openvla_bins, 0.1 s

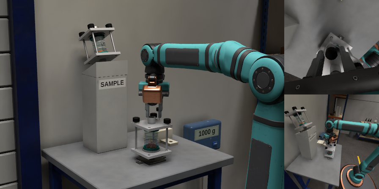R 44 74 1524, -1 98 19, 99 3 -11, 35. Camera 529, 1 -98 -19

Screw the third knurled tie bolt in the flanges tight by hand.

128 128 128 128 137 130 1
